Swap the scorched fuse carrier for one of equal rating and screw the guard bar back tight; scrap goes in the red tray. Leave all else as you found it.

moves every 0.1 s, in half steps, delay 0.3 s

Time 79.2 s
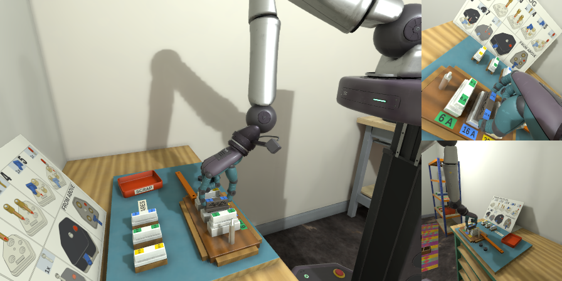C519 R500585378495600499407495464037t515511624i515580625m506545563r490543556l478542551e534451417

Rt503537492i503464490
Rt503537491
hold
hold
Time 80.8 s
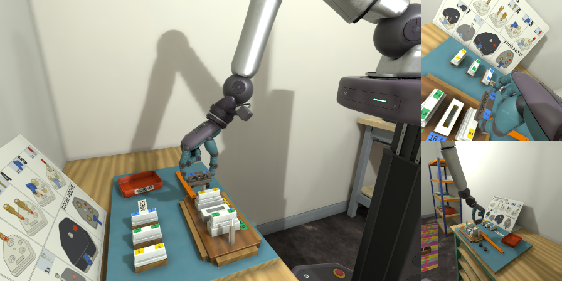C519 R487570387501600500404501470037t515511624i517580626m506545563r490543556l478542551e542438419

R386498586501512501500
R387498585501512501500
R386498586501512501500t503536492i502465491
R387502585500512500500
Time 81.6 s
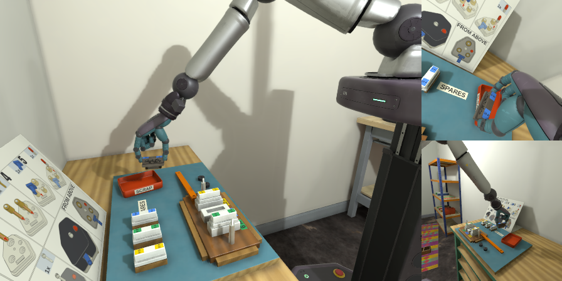C519 R451570414501600500401501483037t517511624i514580625m506545563r490543556l478542551e537453429

R483546514501506501500i505471493
R494526506t500530495i505471494
Rt500531494i503470493
Rt500534493i503468492
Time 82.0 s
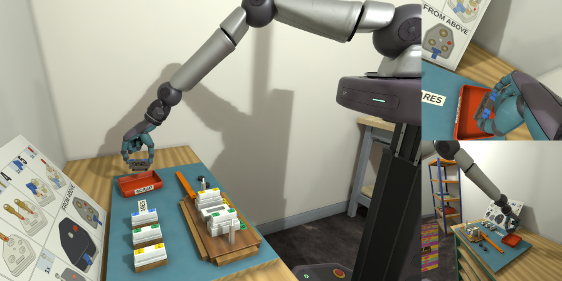C519 R438578423500600499401500489037t517511624i513580625m506545563r490543556l478542551e532468430

Rt502536492i504466491
Rt502537491i505465490
hold
Ri504464490
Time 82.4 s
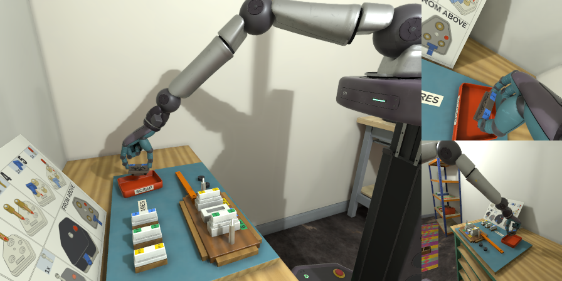C519 R437582424500600500400500490037t516510624i514580625m506545563r490543556l478542551e531472429

Rt502538491
R501496499
hold
hold
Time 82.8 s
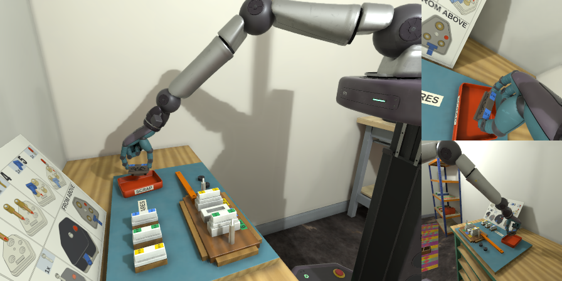C519 R437582424500600500400500490037t516511624i517580626m506545563r490543556l478542551e531472429

R503512500
R503530500t505537491
R504546499
R501552499
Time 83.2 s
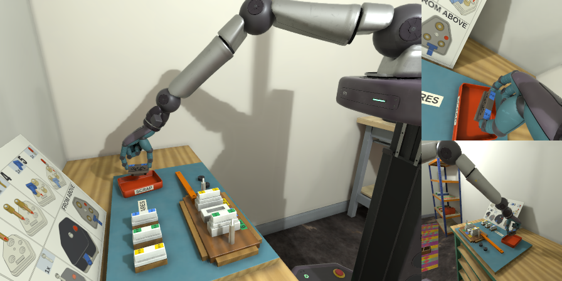C519 R437582424500600500400500490037t514511624i518580626m506545563r490543556l478542551e531472429

R501548499
R500536500t506537491
R503520500
R503508500
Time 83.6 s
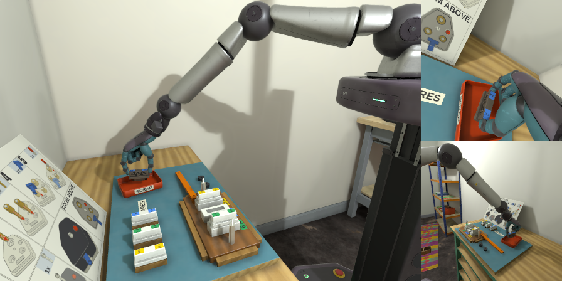C519 R437588424500600500400500490037t515511624i518580626m506545563r490543556l478542551e530477429

hold
hold
R500500500t502520498i500481497
Rt499500500i500499500
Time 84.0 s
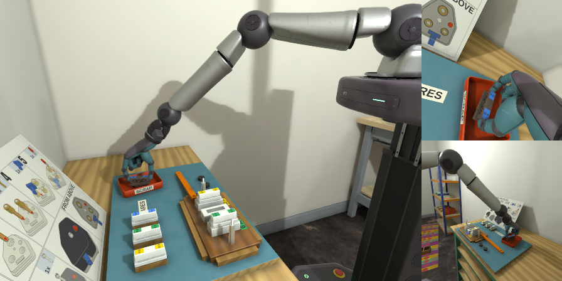C519 R437592424500600500400500490037t517511624i518580626m506545563r490543556l478542551e530481429

Rt500498500i501502500
R501496499t500497499i501504500
R501482499t500490499i500510500m500499503r500499502l500499501
R503464497500498500500t499491500i498511500m500499507r501497503l500498504
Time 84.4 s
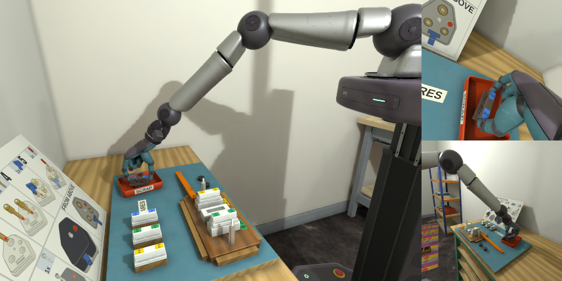C519 R437593424500600500400500490038t517509625i518581626m506545563r490543556l478542551e530482429

R504450490500496500500t498496500i497505499m500498507r500498506l500499503
R510448479500492500500t498501500m500499507r500499504l501499505
R522460445500490500500t499503500m500500505r500500503l501499504
R534474411500486500500i499500500r500500502l501499504
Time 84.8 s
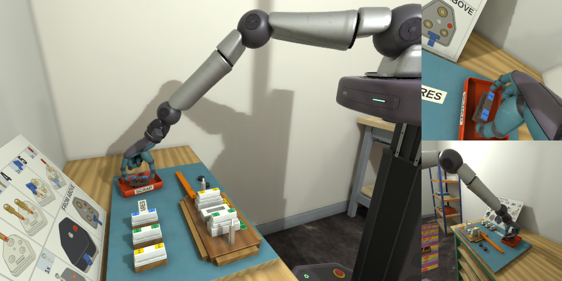C519 R437591424500600500400500490051t517501624i518590626m506544566r490541558l478541552e530480429

R542486383500484500500m500501502r500500502l500500502
R547494370500482500500r500500502l500500502
R550498368499482499500t500501500r500500502
R551498366499482499500r500500502
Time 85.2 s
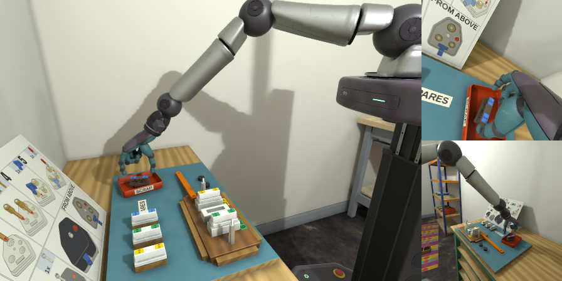C519 R440584415500600500401500484050t515502624i515591625m506543573r490540563l479539558e530470426

R550498368500482500500
R548500372500484500500
R541506390500484500500
R531512417500486500500
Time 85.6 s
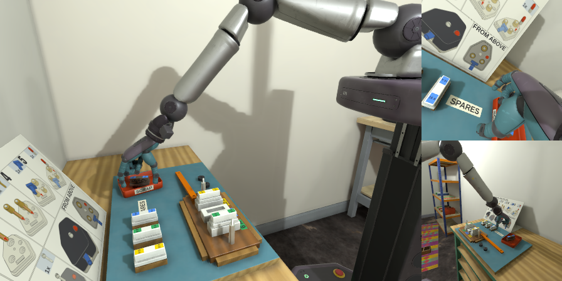C519 R446584397500600500403500476050t515503624i515591625m506544574r490540565l478539560e530465419

R519512451
R512508475
hold
hold
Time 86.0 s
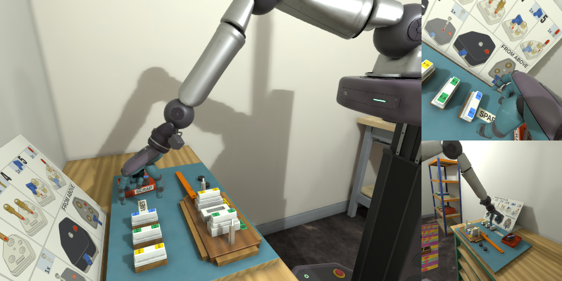C519 R453585379500600500405500468049t515503624i515591625m506544574r490540566l479539560e529463409

hold
hold
R501498501
hold
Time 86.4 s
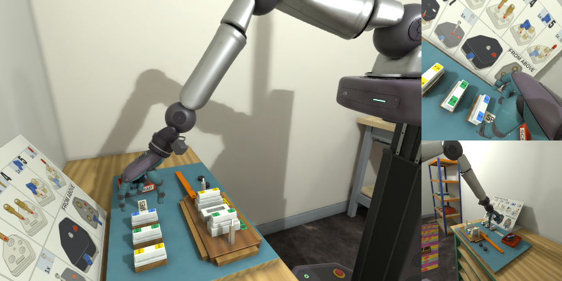C519 R454586376500600500406500466049t515503624i515591625m506544574r490540566l479539560e528463407

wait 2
R503514503
R501530504
R501542504
R501540504
R501528501
hold
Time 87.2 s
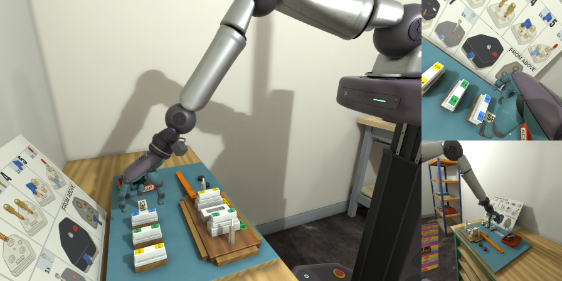C519 R454587376500600500406500465049t515503624i515591625m506544574r490540566l479539560e528465407

hold
R501500501t500507500i500493500
Rt500513500i500487500
Rt500513500i500487500
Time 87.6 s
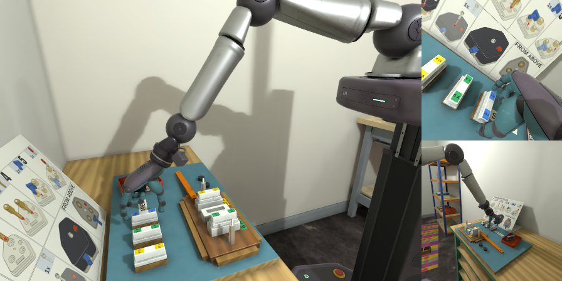C519 R454593376500600500406500465049t515503624i515591625m506544574r490540566l479539560e527469408

Rm500500499l500500499
Rt501520498i502480498m500500497r500501498l501500497
Rt502533493i503468493r500500497
Rt503536492i504465492m500500497
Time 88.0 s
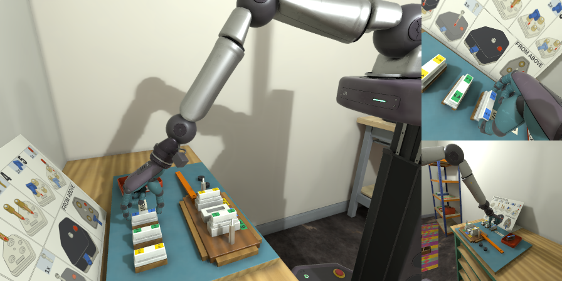C519 R454593376500600500406500465038t515510624i515583625m506544574r490540566l479539560e527470408

Rt503538491i504464491m500500497r500500497l501500497
Ri504463490m500500497r500500497
Rm500500497
Rm500500497r500500497l500500498
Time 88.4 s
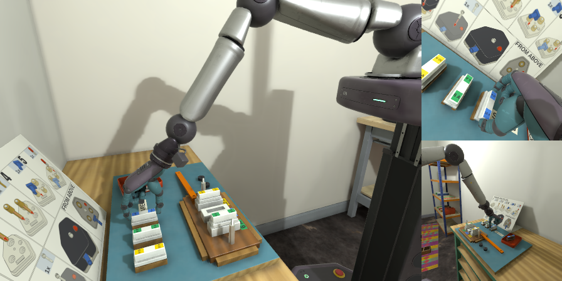C519 R454593376500600500406500465036t515512624i515582625m506544571r490540563l479539557e527470408

hold
Rm500500497r500501497l500501498
hold
hold
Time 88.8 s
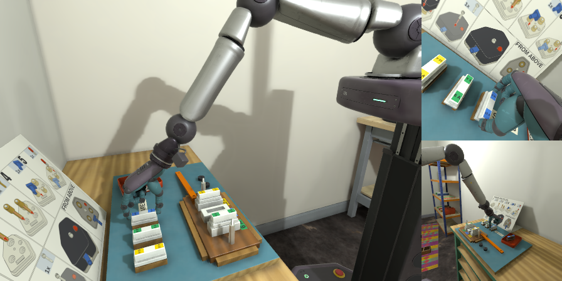C519 R454593376500600500406500465036t515512624i513582625m506544567r490540560l479539554e527470408

R501500504m500501498r499501499l500501499
hold
hold
R501480504t502537490r500501499l500501499
R504458504500500500500
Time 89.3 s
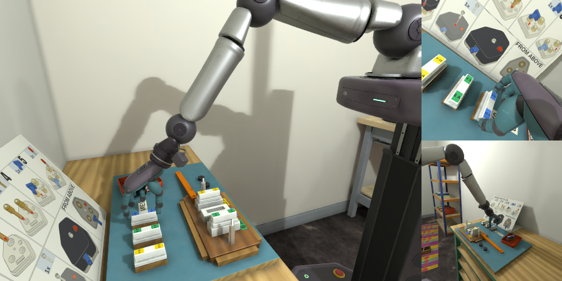C519 R454593376500600500406500465036t515512624i513582625m506544564r490541557l479540552e527470408

R513424504
R528400503
R562402504
R599420504t501536491i506464491r500501499
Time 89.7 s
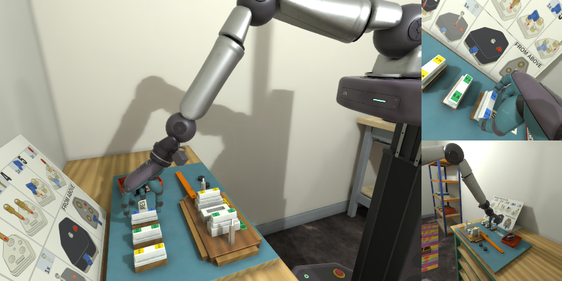C519 R454591376500600500406500465036t515512624i513582625m506545563r490542556l478542551e527468408

R629450506t501535492i506465492
R647474507t501534492i506466492e538428525
R654490506t502533492i504467492e532446527
R655498508499498499500i503466492e528460526
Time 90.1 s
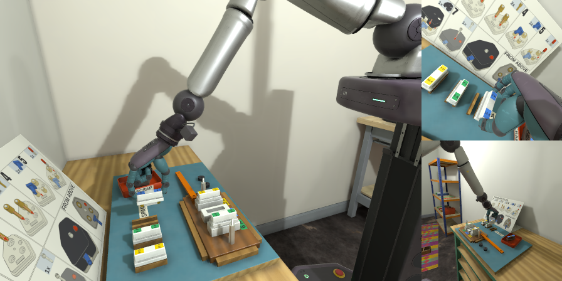C519 R461577377500600500406500465036t515512624i513582625m506545563r490542556l478542551e532452409

R643512506t504535492i503464491e517478517
R623526506e503500511
R585540504e487524510
R548548503e479540507
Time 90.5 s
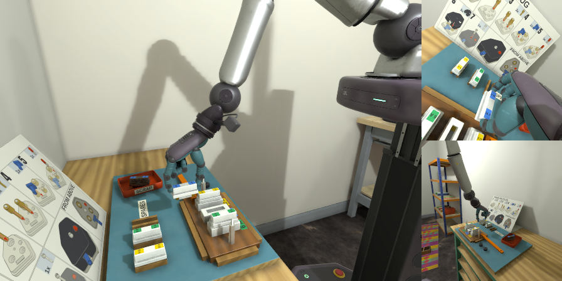C519 R484574378500600500406500465036t513512624i516582625m506545563r490543556l478542551e538442412

R521538502e482536504
Rt505536491e489522503
Ri502463490
hold
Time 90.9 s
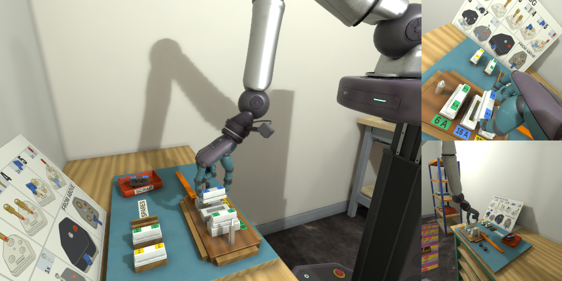C519 R500579378500600500406500465036t513512624i517582626m506545563r490543556l478542551e537444414

hold
Rt503536491i506465491
Rt502534492i506467492
Rt502533493
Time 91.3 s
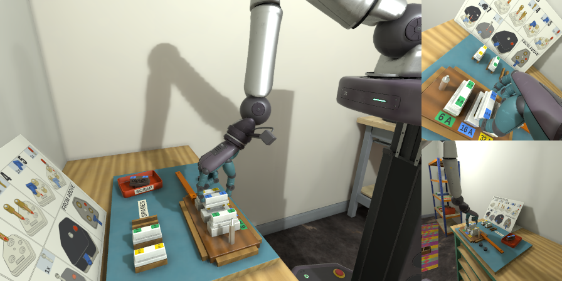C519 R500582379500600500407500465036t515512624i513582625m506545563r490543556l478542551e536446414

Ri504468493
Rt502535492i503466492
R501500501t503536491i503464491
R501504501500502500500t503537491i503463490
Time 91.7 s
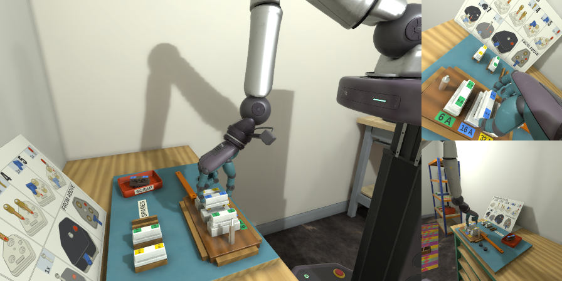C519 R500582379500600500407500465036t515512624i516582625m506545563r490543556l478542551e536446414

R500508500
R501510499
R501512499
R503514500
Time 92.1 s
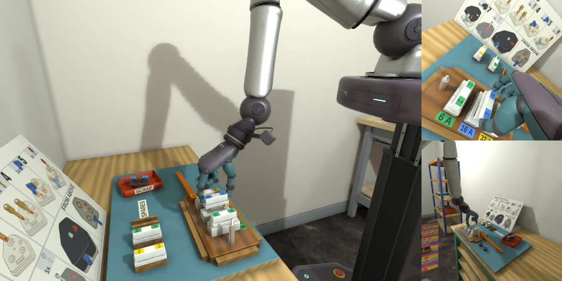C519 R500582379500600500406500465036t515512624i517582626m506545563r490543556l478542551e536446414

R501514501
R501512501
hold
R501496501
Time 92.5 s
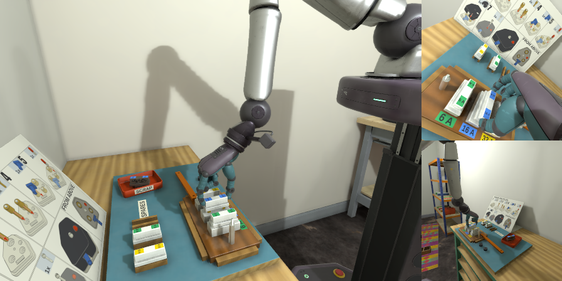C519 R500584378500600500406500465036t515512624i517582625m506545563r490543556l478542551e535448414

Rt504537491
hold
hold
hold
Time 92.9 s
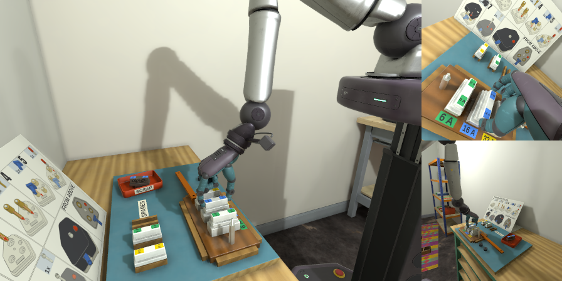C519 R500585378501600500406500465036t515512624i516582625m506545563r490543556l478542551e534449414

hold
R501502501
R503508500
R503514500
R503518500
Rt505537490i502464490
R501514501
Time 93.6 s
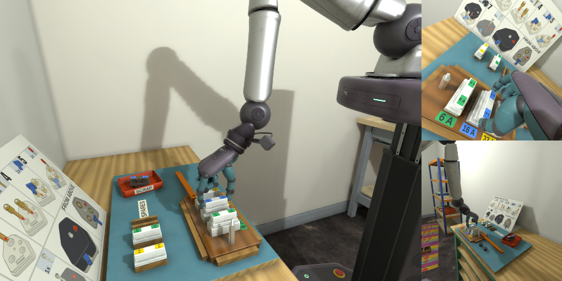C519 R500585378500600500406500465036t515512624i517582625m506545563r490543556l478542551e534449414

hold
Rt504537491i504466492
Rt504535492i505467493
Rt504534492i505469493
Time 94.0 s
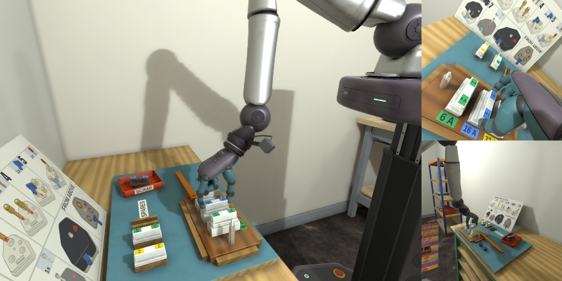C519 R500587378500600500406500465037t516512624i514581625m506545563r490543556l478542551e534451414

Rt503533493i504470493
R504500501i503469493
R504492501t502536492i503467492
hold
hold
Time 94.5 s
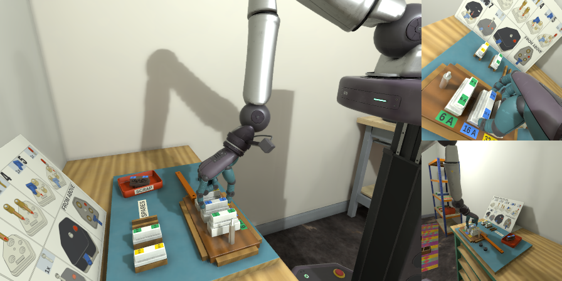C519 R500587378500600500406500465037t517511624i515581625m506545563r490543556l478542551e534451414

hold
R501494501
hold
R501494501
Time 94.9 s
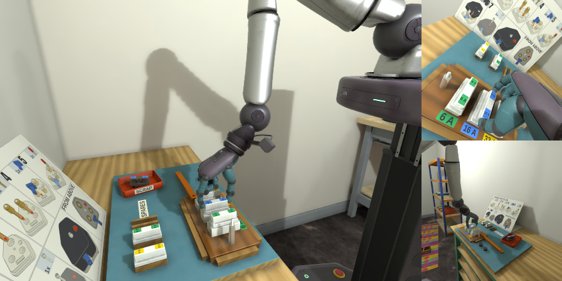C519 R500586378501600500406500465036t516512624i515582625m506545563r490543556l478542551e534450414

hold
R501498501
R501502501t501527495i503474495
Rt500509499i501491499
Rt500499500i500501500
Rt500497500i500503500
Rt500495500i500505500
Rt500489500i500511500m500499505r500498504l500498504
R503496500t499492500i500507500m500499506r500499503l500499503
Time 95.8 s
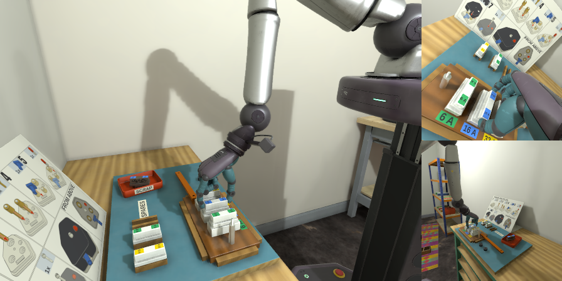C519 R500587378500600500406500465039t516510624i515583625m506545563r490543556l478542551e534450414

R503484500t499497500i500502500m500500506r500498507l501498506
R503470500m500500506r500499504l500500504
R501458501m500500505
R501454501t500501500m500499504r500500502l500500502
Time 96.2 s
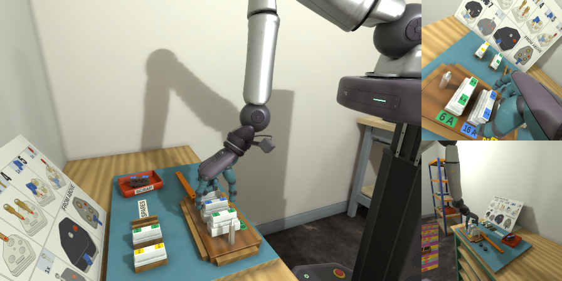C519 R500587378500600500406500465052t516501624i515592625m506544568r490541559l478540554e534450414

R501466501t500501500r500500502
Rm500500501r500500502
Rr500500502l501500501
Rr500500502
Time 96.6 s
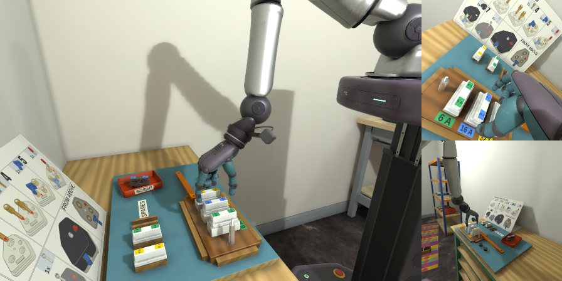C519 R500581378500600500406500465050t515502624i515591625m506544573r490540563l478540558e536446414

hold
R503498500l500499501
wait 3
R501498501
Rt500499500i501502500m500500504
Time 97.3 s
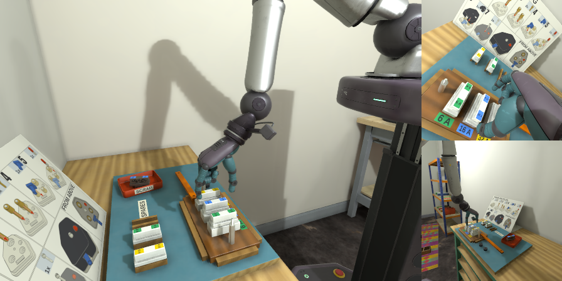C519 R500579378500600500406500465050t515503624i515591625m506544574r490540566l479539560e537443413

Rt500494501i504507501m499505523
Rt500489500i506510500m499522542
Rt500487498i506510499m499554544
Ri505508498m500553528
Rm502540509
Rm501518500
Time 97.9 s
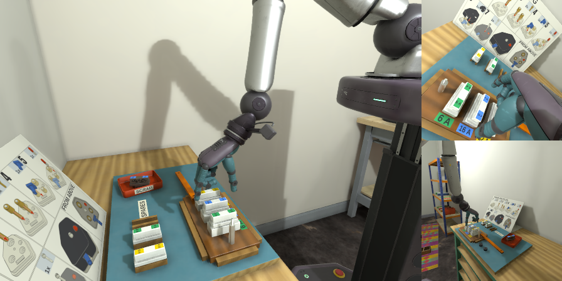C519 R500579378500600500406500465075t515493624i520600625m504565617r490540566l479539560e537443413

Ri501501500
hold
hold
R497484511t500508502i500494501m500495500
